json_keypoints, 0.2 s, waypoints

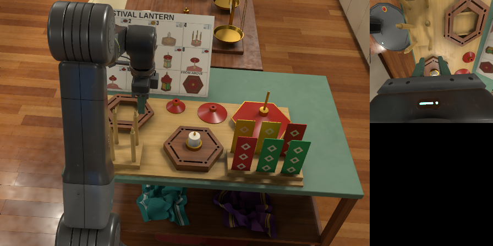R 495 168 209, -1 2 -100, 88 47 0, 34. Base. Camera -237 -355 1039, 63 32 -71, 51 -86 6
{"arm": {"points": [495.7, 166.0, 328.8, 470.6, 155.0, 208.9, 518.6, 180.8, 208.8]}, "base": [0.0, 0.0, 0.000]}

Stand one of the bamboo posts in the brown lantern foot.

{"arm": {"points": [486.1, 183.5, 327.2, 461.0, 172.1, 207.3, 509.0, 197.9, 207.2]}, "base": [0.2, 0.0, 0.000]}
